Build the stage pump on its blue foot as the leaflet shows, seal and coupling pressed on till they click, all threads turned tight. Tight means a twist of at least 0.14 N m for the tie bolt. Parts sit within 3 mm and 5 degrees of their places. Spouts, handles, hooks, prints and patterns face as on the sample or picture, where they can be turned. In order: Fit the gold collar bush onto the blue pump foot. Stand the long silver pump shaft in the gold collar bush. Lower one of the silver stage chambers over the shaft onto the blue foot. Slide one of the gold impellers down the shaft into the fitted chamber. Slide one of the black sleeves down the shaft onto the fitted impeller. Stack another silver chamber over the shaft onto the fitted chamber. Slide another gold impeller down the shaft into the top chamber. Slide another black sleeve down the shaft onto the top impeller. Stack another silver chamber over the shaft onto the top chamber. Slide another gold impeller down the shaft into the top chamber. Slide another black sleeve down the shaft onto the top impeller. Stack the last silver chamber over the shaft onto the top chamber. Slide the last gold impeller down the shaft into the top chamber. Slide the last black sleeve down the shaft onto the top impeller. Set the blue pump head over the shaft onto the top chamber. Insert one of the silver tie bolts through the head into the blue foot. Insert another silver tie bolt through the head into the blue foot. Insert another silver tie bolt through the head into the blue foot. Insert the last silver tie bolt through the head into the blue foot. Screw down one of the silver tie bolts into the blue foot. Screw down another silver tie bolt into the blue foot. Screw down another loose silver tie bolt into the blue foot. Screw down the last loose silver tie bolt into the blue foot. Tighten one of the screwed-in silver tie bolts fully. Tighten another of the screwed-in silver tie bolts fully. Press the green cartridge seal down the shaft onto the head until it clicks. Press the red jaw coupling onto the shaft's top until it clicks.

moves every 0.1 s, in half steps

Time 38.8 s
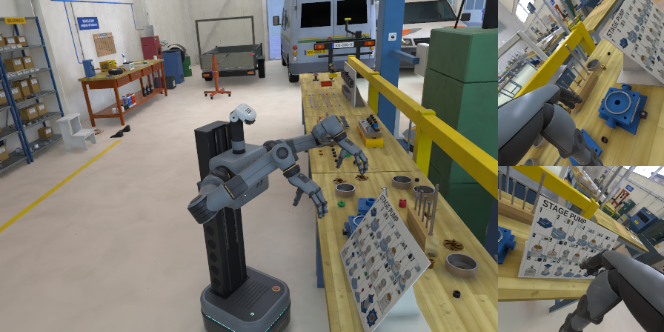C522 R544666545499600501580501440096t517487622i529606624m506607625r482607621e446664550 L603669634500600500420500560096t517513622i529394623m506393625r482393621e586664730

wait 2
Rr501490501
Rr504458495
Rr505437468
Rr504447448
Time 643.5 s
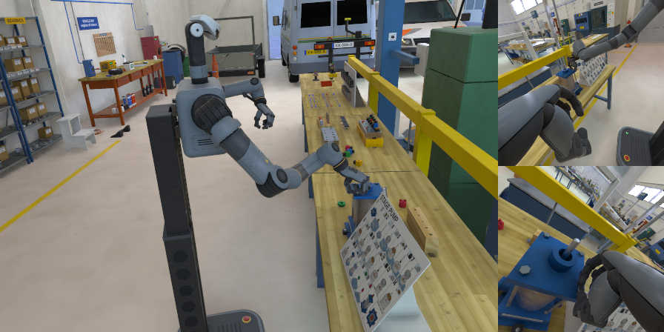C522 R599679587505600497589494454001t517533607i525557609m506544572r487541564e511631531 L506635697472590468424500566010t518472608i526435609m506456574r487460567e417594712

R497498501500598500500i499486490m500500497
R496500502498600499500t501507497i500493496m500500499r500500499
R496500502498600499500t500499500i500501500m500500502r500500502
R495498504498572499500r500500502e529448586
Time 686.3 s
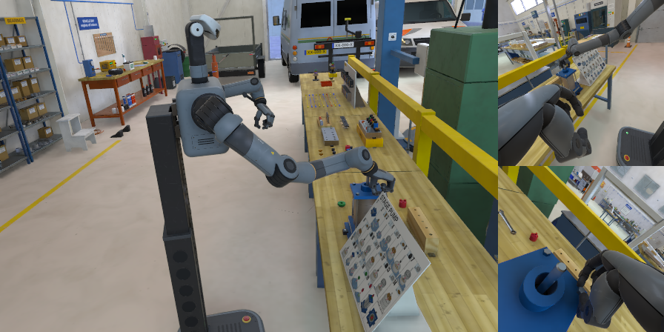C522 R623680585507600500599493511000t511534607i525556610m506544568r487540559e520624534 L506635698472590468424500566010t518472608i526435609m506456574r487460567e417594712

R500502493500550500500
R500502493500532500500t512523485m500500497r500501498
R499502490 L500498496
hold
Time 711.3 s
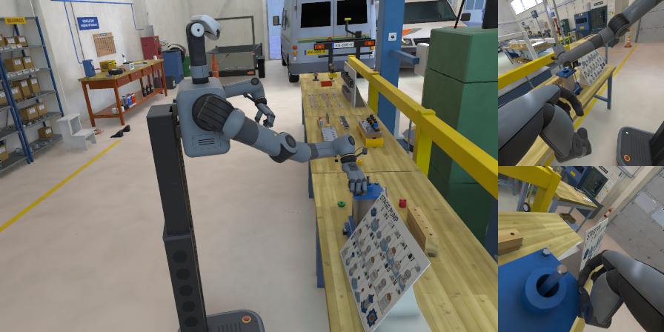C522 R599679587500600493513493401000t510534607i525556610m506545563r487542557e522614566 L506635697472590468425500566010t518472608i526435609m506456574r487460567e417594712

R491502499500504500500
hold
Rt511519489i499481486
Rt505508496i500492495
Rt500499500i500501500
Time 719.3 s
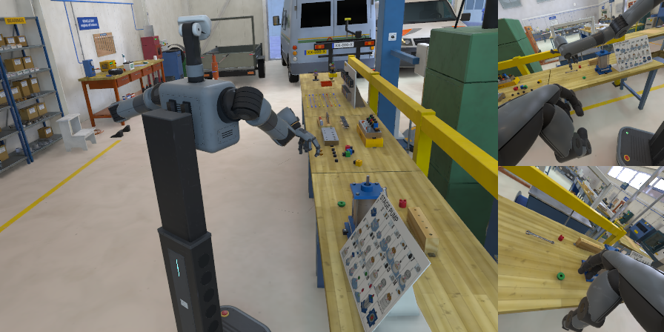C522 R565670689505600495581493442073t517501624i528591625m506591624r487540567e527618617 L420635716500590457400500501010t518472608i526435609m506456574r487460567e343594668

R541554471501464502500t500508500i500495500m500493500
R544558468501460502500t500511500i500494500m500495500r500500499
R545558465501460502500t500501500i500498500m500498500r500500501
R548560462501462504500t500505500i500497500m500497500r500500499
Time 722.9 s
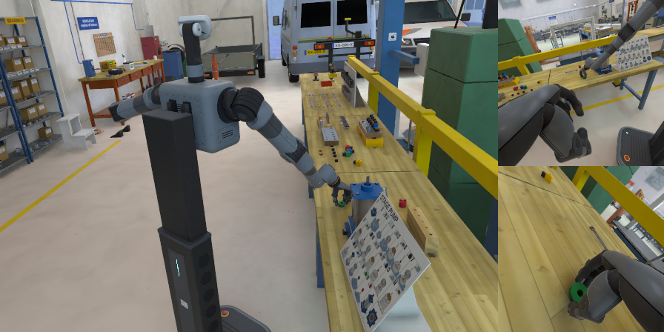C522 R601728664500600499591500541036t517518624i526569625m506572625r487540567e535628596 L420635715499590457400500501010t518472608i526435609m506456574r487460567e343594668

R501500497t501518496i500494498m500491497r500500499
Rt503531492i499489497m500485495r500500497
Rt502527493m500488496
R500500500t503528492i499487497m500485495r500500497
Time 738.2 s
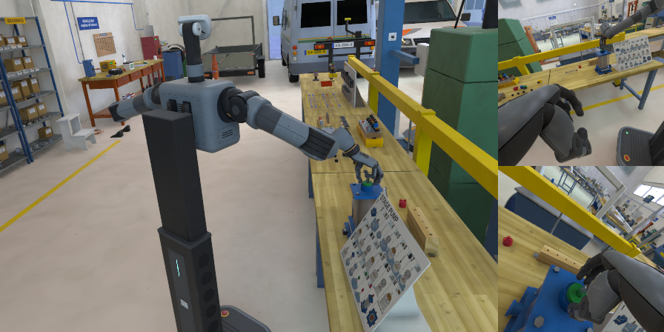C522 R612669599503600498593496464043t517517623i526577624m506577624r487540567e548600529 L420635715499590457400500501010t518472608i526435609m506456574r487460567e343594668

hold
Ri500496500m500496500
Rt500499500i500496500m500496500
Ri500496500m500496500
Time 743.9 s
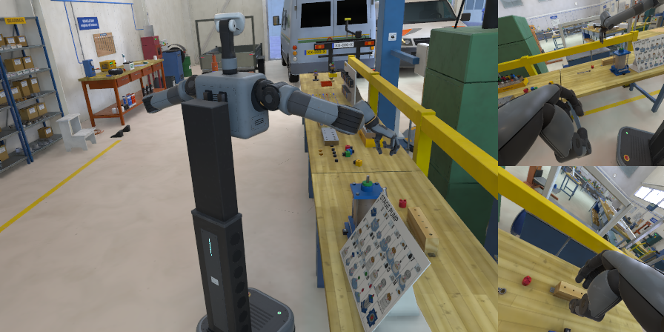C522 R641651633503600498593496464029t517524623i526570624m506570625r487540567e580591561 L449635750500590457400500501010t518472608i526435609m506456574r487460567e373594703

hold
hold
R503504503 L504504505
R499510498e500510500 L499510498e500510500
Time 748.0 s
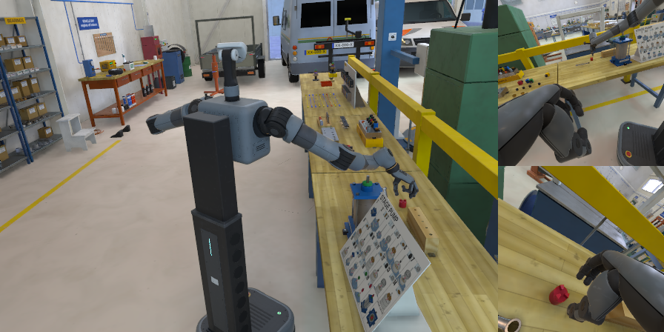C522 R672714649499600499593500464045t517516623i526578624m506578625r487540567e584640599 L450662750500590457400500501010t518472608i526435609m506456574r487460567e373621703

R503514508
R505524515
R507534519
R506538517
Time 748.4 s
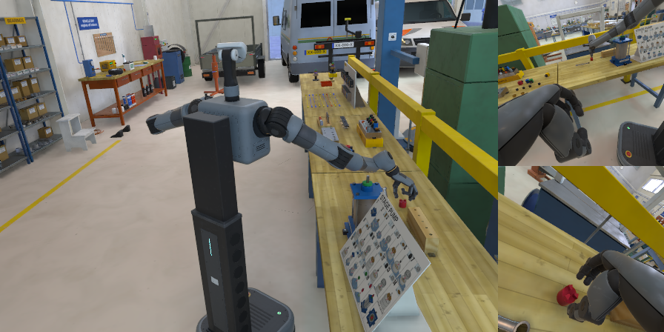C522 R674720652499600499593501464045t517516623i526578624m506578625r487540567e584642606 L450662750500590457400500501010t518472608i526435609m506456574r487460567e373621703

R504534511
R502530506
R501526502t500504500i500498500m500497500
R500520500t500506500i500495500m500495500
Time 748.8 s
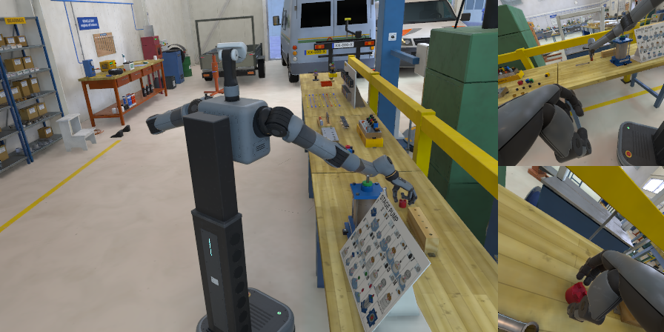C522 R674727653499600499593501464043t517517623i526577624m506576625r487540567e582644614 L450662750500590457400500501010t518472608i526435609m506456574r487460567e373621703

R500512500m500495500
Rt500504500i500496500m500495500
Rt500503500i500496500m500495500
R499500498t500503500i500496500m500495500
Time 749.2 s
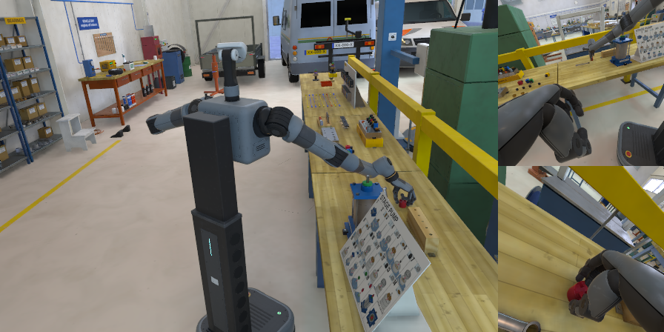C522 R674728654499600499593500464031t517523623i526572624m506570625r487540567e581644616 L450663750500590457400500501010t518472608i526435609m506456574r487460567e373621703

Rt500503500i500496500m500495500
Rt500501500i500496500m500499500
Rt500499500i500496500
Ri500496500
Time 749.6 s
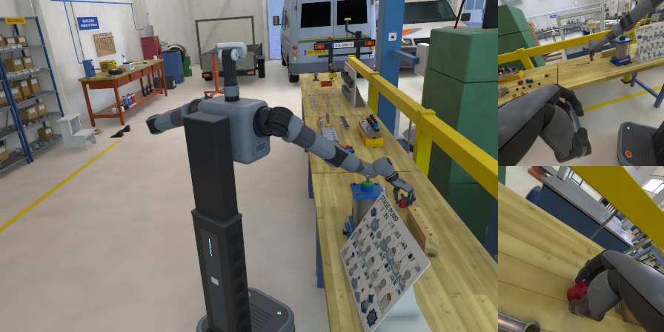C522 R674728654499600499593500464029t517522624i525568625m506569625r487540567e581644616 L450663750500590457400500501010t518472608i526435609m506456574r487460567e373621703

Rt500508498i500497499m500495498
Rt502525493i499491497m500488495r500500497
R500496500t503532490i499488496m500485494
R500490500i499487496r500500497
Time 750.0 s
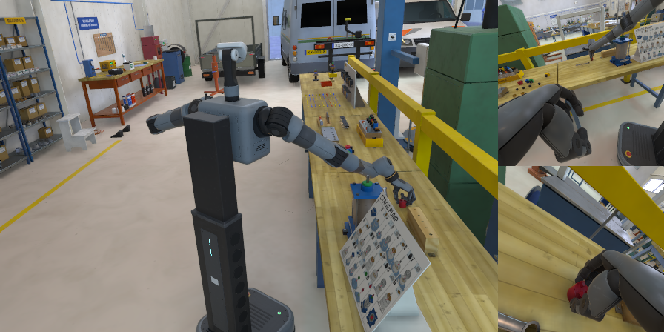C522 R674727653499600499593500464025t517526623i525567624m506567624r487540564e581644616 L450663750500590457400500501010t518472608i526435609m506456574r487460567e373621703

R500482500i499486496m500484494r500500497
R500472500t504530489r500500497
R499458498t504531489i499485496r500500497e515486463
R499458498t504535486i499483494m500482492r500500497e515484465
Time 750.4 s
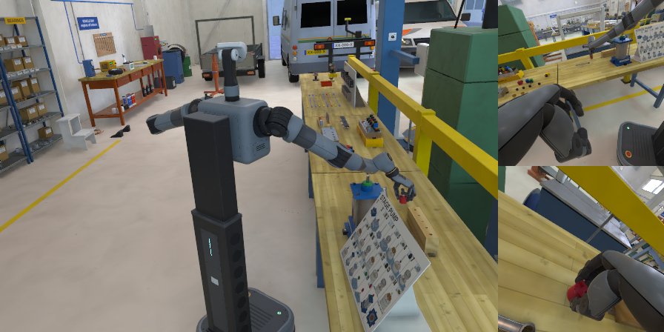C522 R674720653500600499593500464024t517526623i525567624m506567624r487540561e583642610 L450662750500590457400500501010t518472608i526435609m506456574r487460567e373621703

R500468500t505538483i498481493m500480491
R500482500t505539483i498480493m500479491r500501497
R500492500
hold
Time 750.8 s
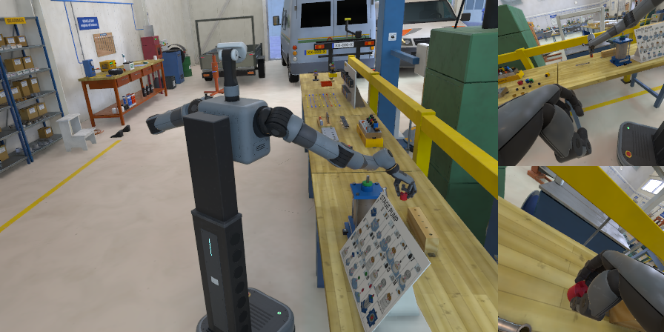C522 R674717653499600499593500464024t516526623i525566624m506567624r487541558e584641606 L450662750500590457400500501010t518472608i526435609m506456574r487460567e373621703

Rr500501499
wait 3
R499498503
hold
hold
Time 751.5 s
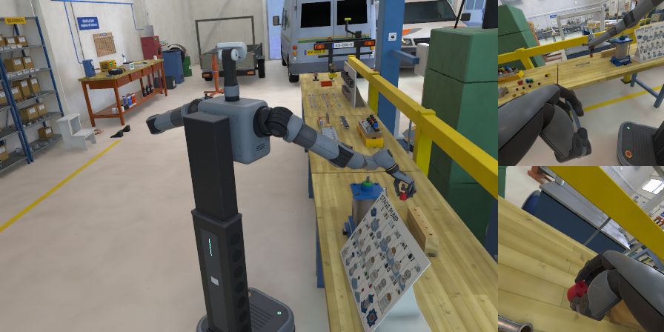C522 R674717654499600499593500464024t516526623i525566624m506567624r487542557e584641607 L450663750500590457400500501010t518472608i526435609m506456574r487460567e373621703

hold
R499488498
R499472498
R499448498
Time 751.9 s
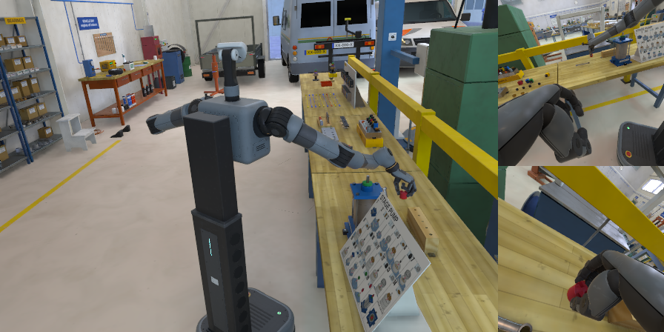C522 R674714654499600499593500464024t516526623i525566624m506567624r487542557e585640605 L450663750500590457400500501010t518472608i526435609m506456574r487460567e373621703

R500426500
R500406500
R500394500e518462466
R500388500e519458470
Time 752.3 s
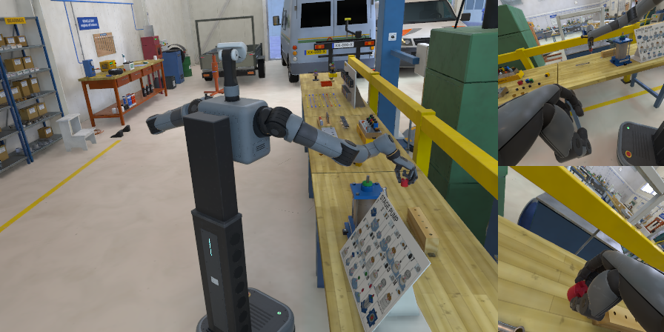C522 R674696654500600499593500464024t516526623i525566624m506567624r487542557e588634597 L450663750500590457400500501010t518472608i526435609m506456574r487460567e373621703

R500388500e517458477
R500390500
R500390500
R497400497500496500500
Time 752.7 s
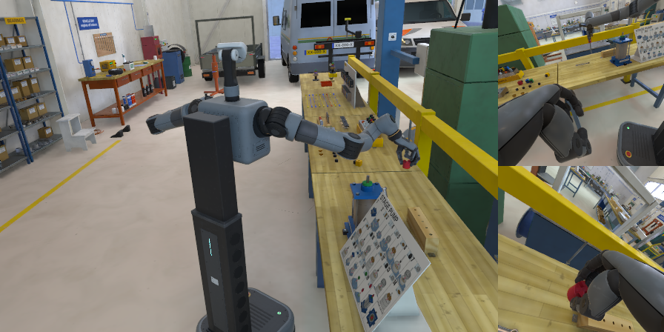C522 R674672654499600499593500464024t516526623i525566624m506567624r487542557e591626593 L450662750500590457400500501010t518472608i526435609m506456574r487460567e373621703

R493416492500490500500
R486442484498482501500
R479464476498474501500
R473480471501468502500e486470429
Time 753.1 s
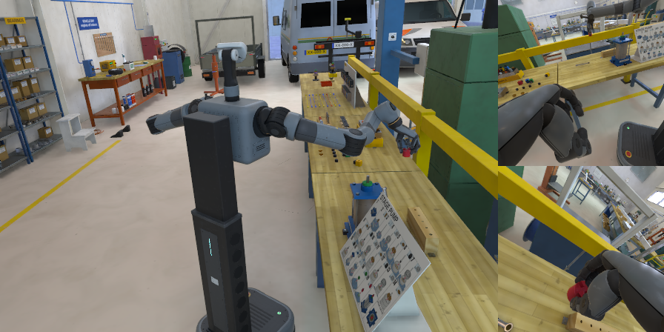C522 R671659651500600499597500477024t516526623i525566624m506567624r487542557e591620585 L450663750500590457400500501010t518472608i526435609m506456574r487460567e373621703

R470490468501464502500t507539483r500501499
R468494469500462500500
R466496470500462500500
R468496469501462502500
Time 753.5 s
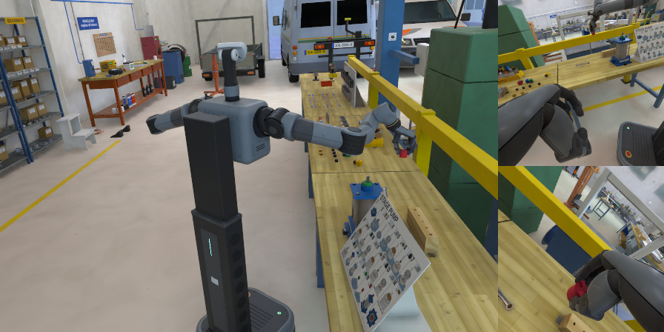C522 R664657644500600499600500504024t518526623i525566624m506567624r486543556e586613569 L450662750500590457400500501010t518472608i526435609m506456574r487460567e373621703

R468496469501462502500
R468496469500462500500
R468496469500462500500
R468496469501462502500
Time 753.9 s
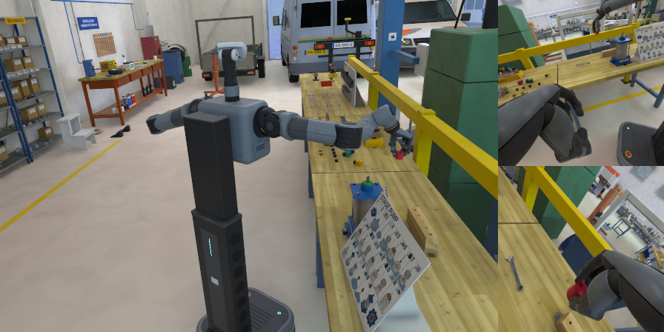C522 R657656638500600499595500532024t518526623i525566624m506567624r486543556e579604557 L450662750500590457400500501010t518472608i526435609m506456574r487460567e373621703

R468496469501464502500
R470496468500464500500t504539482
R470494468500462500500
R469494466500462500500
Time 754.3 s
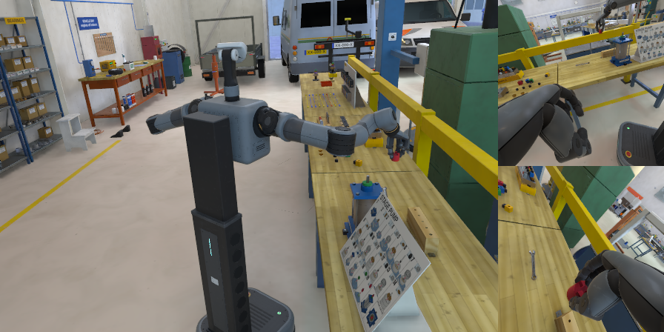C522 R650655631500600500582500557024t518526623i525567624m506567624r486543556e571607549 L450662750500590457400500501010t518472608i526435609m506456574r487460567e373621703

R470494468498462501500
R470496468498462501500
R468496469500462500500
R468496469500462500500
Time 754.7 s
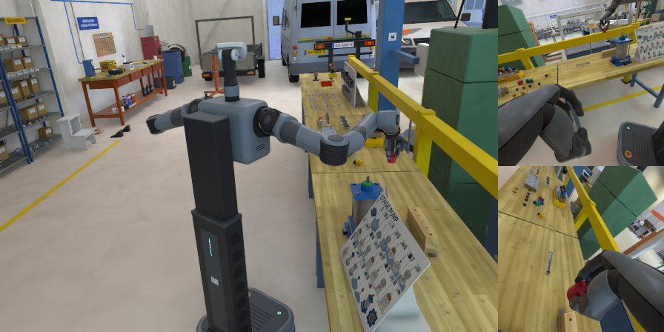C522 R644654624500600500563500578024t518526623i525567624m506567625r486543556e564612544 L450663750500590457400500501010t518472608i526435609m506456574r487460567e373621703

R468496469498462501500
R470496468498462501500
R470496468499462503500
R468496469499462503500
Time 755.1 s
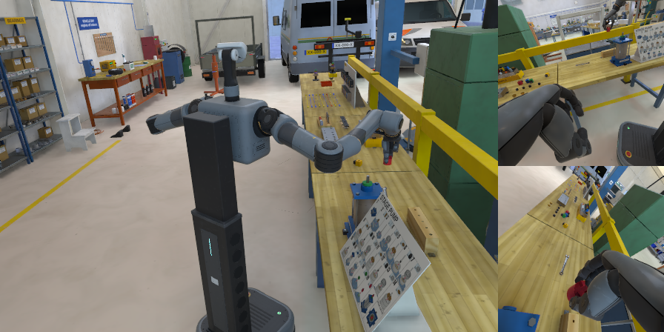C522 R637653617500600500538500592024t518526623i525567624m506567625r486543556e560616541 L450662750500590457400500501010t518472608i526435609m506456574r487460567e373621703

R468496469500462500500t503538483
R468496469500462500500
R470496468498464501500
R470496470499462503500e494498496
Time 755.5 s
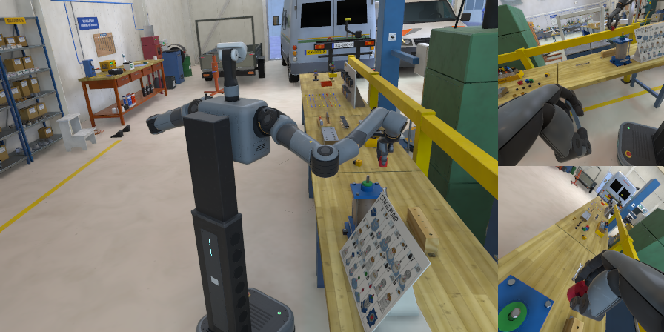C522 R630652611501600500511500599024t517526623i525567624m506567625r486543556e556620540 L450662750500590457400500501010t518472608i526435609m506456574r487460567e373621703

R469496471499462503500
R469496471498462501500
R470500470498464501500
R474504473498470501500
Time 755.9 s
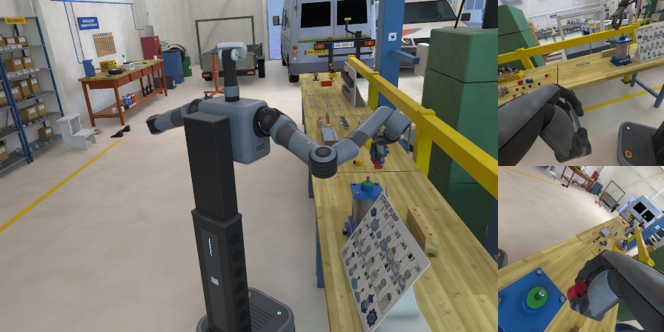C522 R623652604500600500483500599024t517526623i525567624m506567625r486543556e555620539 L450662750500590457400500501010t518472608i526435609m506456574r487460567e373621703

R480510479499476503500
R487514488501484502500
R494514494500492500500
hold
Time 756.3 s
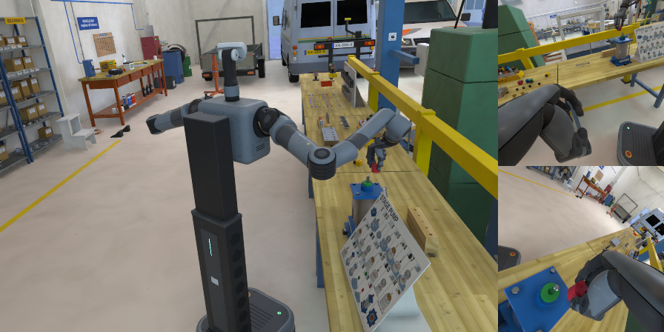C522 R620654601500600500470500596024t517526623i525567624m506567625r486543556e554621539 L450662750500590457400500501010t518472608i526435609m506456574r487460567e373621703

hold
hold
R495500498
R488502496
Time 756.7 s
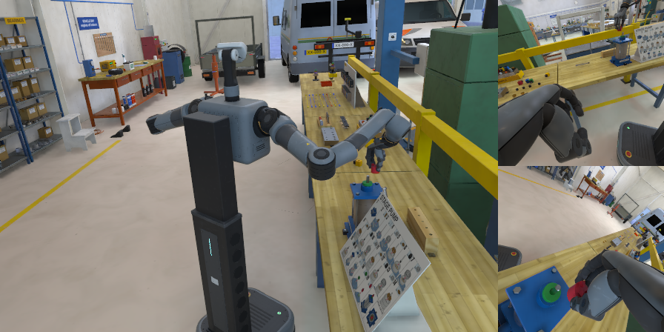C522 R619655601500600500470500596024t517526623i525567624m506567625r486543556e554621539 L450663750500590457400500501010t518472608i526435609m506456574r487460567e373621703

R478502491
R469502490
R466504489
R471508491e470504487
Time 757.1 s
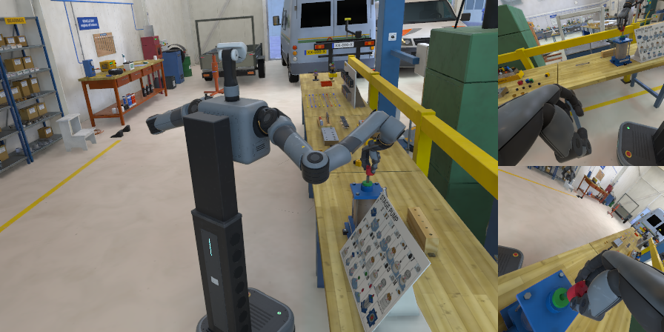C522 R613656599500600500471500596024t517526623i525567624m506567625r486543556e548623537 L450662750500590457400500501010t518472608i526435609m506456574r487460567e373621703

R483510493e480502492
R493512498e488502496
R498510501
R500506500
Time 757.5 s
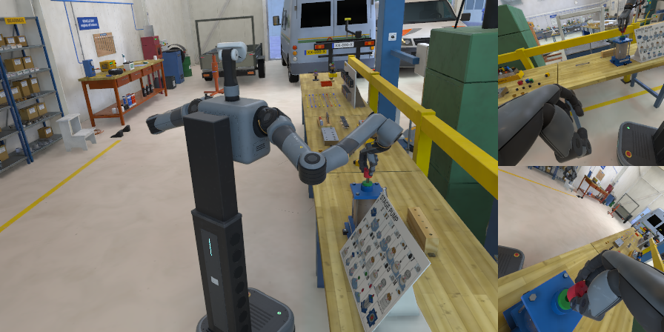C522 R611658598500600500470500596024t517526623i525567624m506567625r486543556e545623536 L450662750499590457400500501010t518472608i526435609m506456574r487460567e373621703

R500502500502500499500
hold
hold
hold
hold
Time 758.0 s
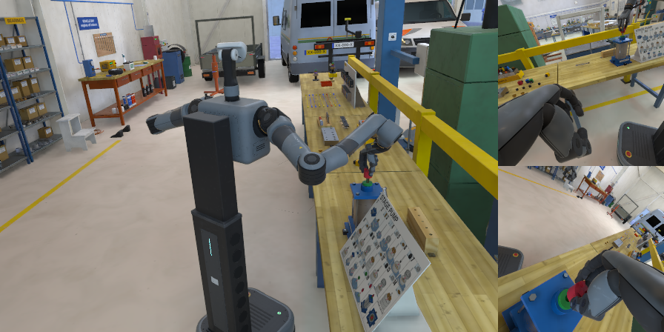C522 R611658598500600501471500596024t517526623i525567624m506567625r486543556e545624536 L450662750500590457400500501010t518472608i526435609m506456574r487460567e373621703

R500502500
R500504500
R500506500
R500510500
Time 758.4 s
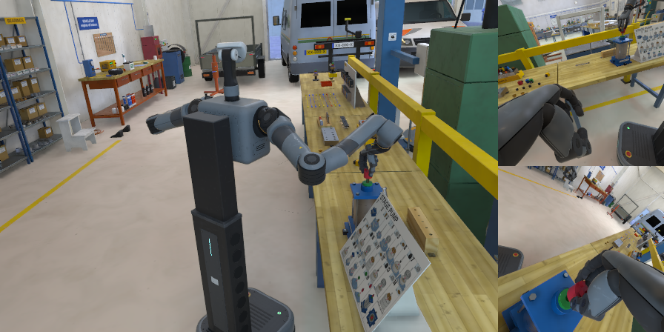C522 R611659598500600501471499596024t517526623i525566624m506567625r486543556e545624536 L449662750500590457400500501010t518472608i526435609m506456574r487460567e373621703

R500514500
R500518500
R502522499
R502518499
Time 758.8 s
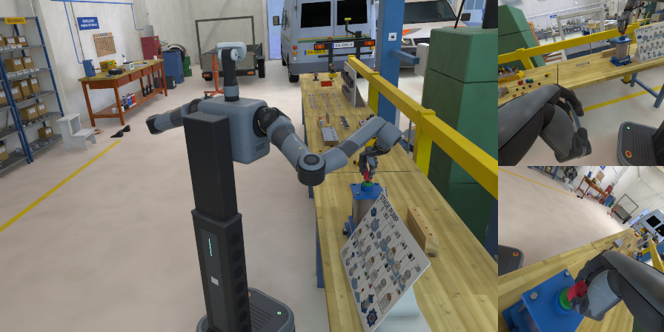C522 R611661598501600501470499596024t517526623i525566624m506567625r486543556e545625536 L449662750500590457400500501010t518472608i526435609m506456574r487460567e373621703

R500520500
R502526499
R502528499
R504532499
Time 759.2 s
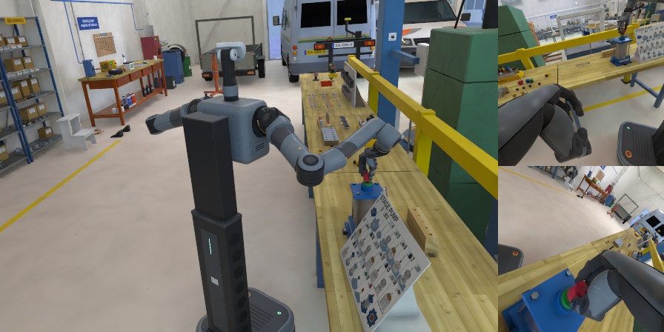C522 R611662598501600501471500596024t516526623i525566624m506567624r486543556e545625536 L449663750500590457400500501010t518472608i526435609m506456574r487460567e373621703

R504526499
R502528499
hold
hold
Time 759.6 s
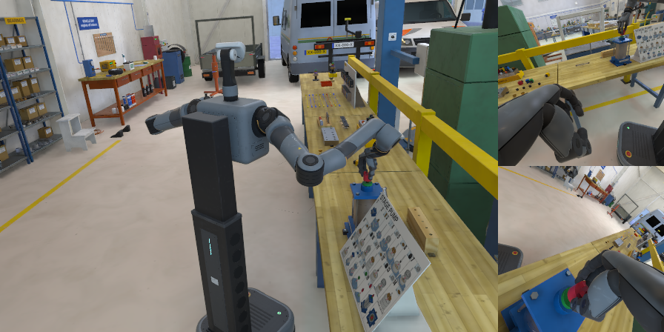C522 R611662599502600501471500596024t516525623i525565624m506566624r486543556e544625536 L449663750500590457400500501010t518472608i526435609m506456574r487460567e373621703

R503524497
R503520497
R504514499
R504508499499500503500
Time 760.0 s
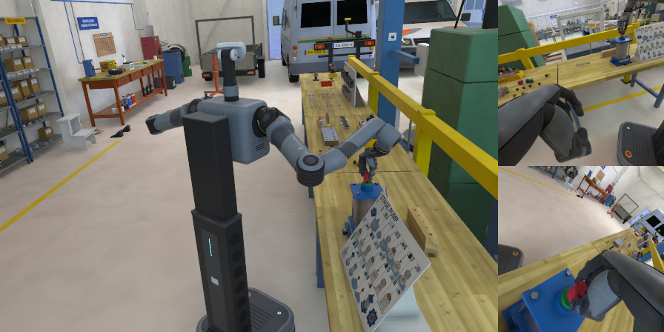C522 R611662598501600501471500596024t516526623i525565624m506566624r486543556e545625536 L449663750500590457400500501010t518472608i526435609m506456574r487460567e373621703

R502504499
R502500499
R502498499
R502496499
hold
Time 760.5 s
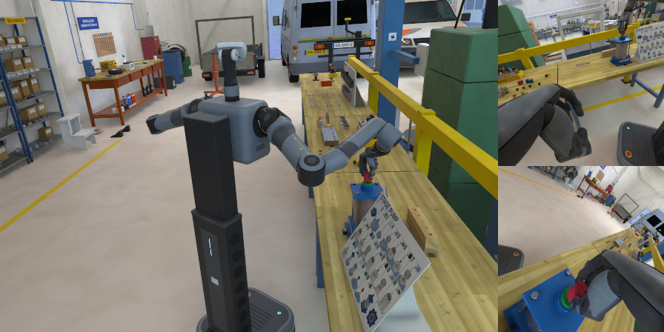C522 R611662598500600500471500596024t516526623i525566624m506567625r486543556e545625536 L450662750500590457400500501010t518472608i526435609m506456574r487460567e373621703

R500496500
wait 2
Rt502521494i499490497m500489496
Rt499500500i500499500m500499500
Rt500499500i500501500m500501500
Rt500499500i500501500m500501500
Rt500499500i500502500m500502500
Rt500498500i500502500m500502500
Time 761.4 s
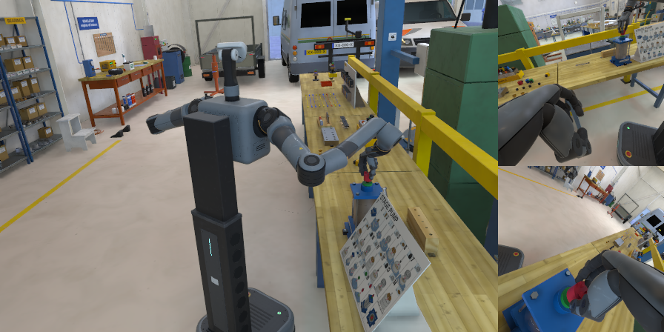C522 R611661598500600500471500596029t516523623i525569625m506569625r486543556e545625536 L450662750500590457400500501010t518472608i526435609m506456574r487460567e373621703

Rt500492500i501509500m500508499r500498504
Rt501493500r500497506
Rt501496500i501505500m500505500r500498507
Rm500501500r500499506
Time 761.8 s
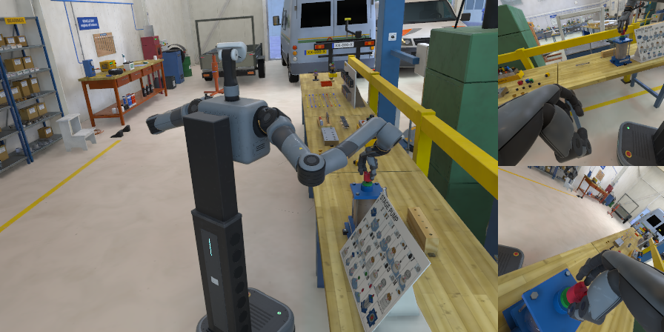C522 R611661598500600500471500596044t517516623i526577625m506577624r487540561e545625536 L450662750500590457400500501010t518472608i526435609m506456574r487460567e373621703

R500500500r500500505
R500496500
R500490500
R500480500
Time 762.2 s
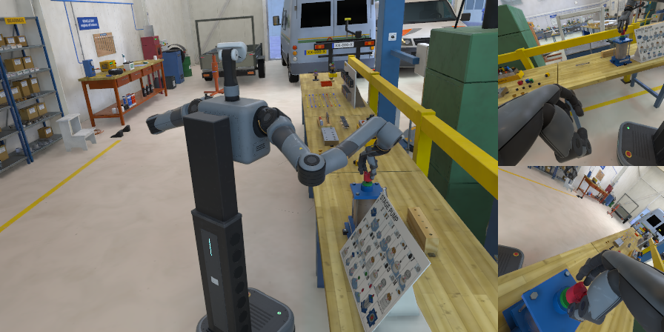C522 R611660598500600500471500596043t517517623i526576625m506576625r487540566e545625536 L450662750500590457400500501010t518472608i526435609m506456574r487460567e373621703

R503468501e508486497
R507456502
R519452506
R536456513
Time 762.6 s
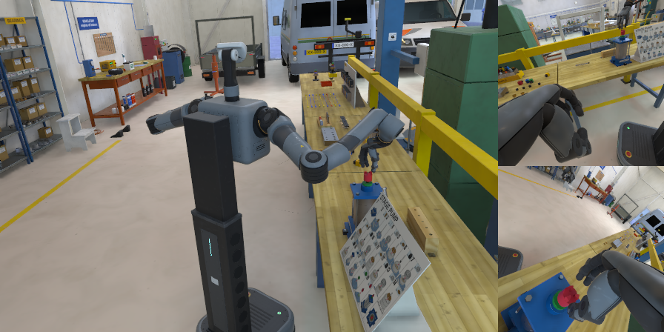C522 R613652599501600500471500596043t517517623i526576625m506576625r487540566e548622536 L449662750500590457400500501010t518472608i526435609m506456574r487460567e373621703

R543466514
R537480510
R524490507
hold
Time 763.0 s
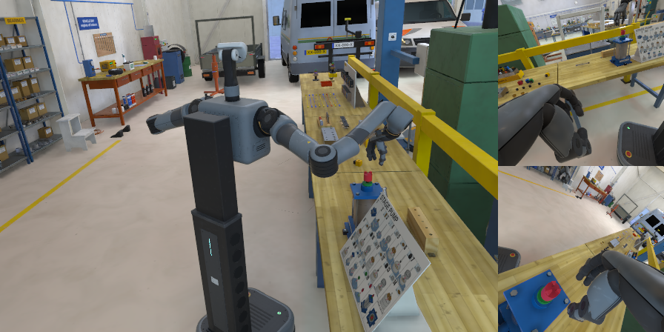C522 R621647601500600500471500596043t517517623i526576625m506576625r487540566e556619539 L450663750499590457400500501010t518472608i526435609m506456574r487460567e373621703

hold
hold
hold
R496500506499502503500t500495500i501506500m500506500
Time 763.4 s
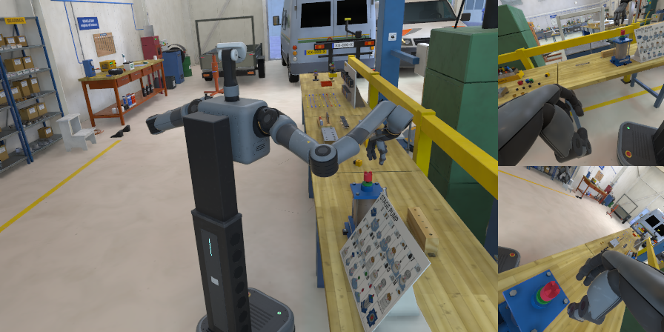C522 R621646601500600500471500596043t517517623i526576625m506576625r487540566e556619539 L449662750500590457400500501010t518472608i526435609m506456574r487460567e373621703

R486500514498502507500t500489500i501511500m500511500
R471500527496504514500t500484500i502516500m500516500
R460498537496506518500t500482500i502517500m500518500e506486500
R451498547493508524500t500482499i501514500m500518500
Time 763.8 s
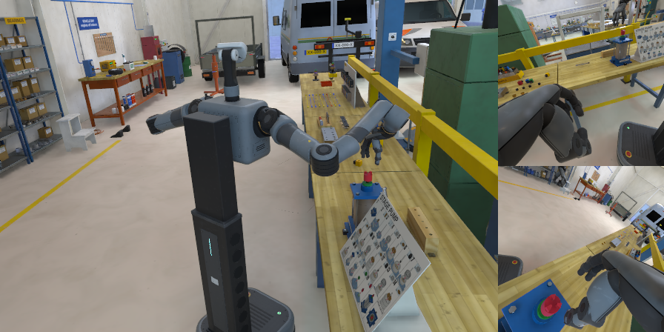C522 R615646606491600498474500596074t517502624i528592625m506592625r487540566e557617539 L450662750500590457400500501010t518472608i526435609m506456574r487460567e373621703

R443498554493508528500t500485498i501514498m500515500
R442498559494508530500
R443498556495508529500e512484504
R448500550496508525500e510484503
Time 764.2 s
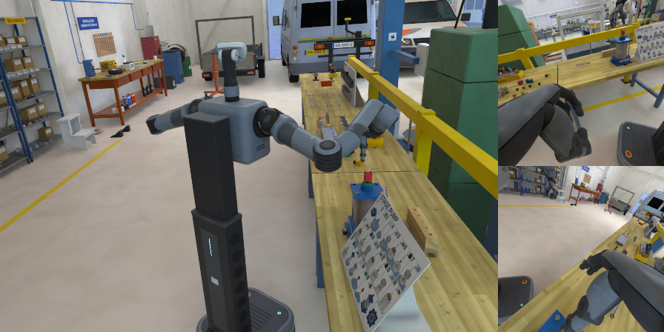C522 R602646618470595494480500598096t517487622i529606623m506607625r487540566e559614540 L450662750500590457400500501010t518472608i526435609m506456574r487460567e373621703

R453500542495506523500e510490505
R466500531497506516500
R481500517499504509500
R492500507499502504500
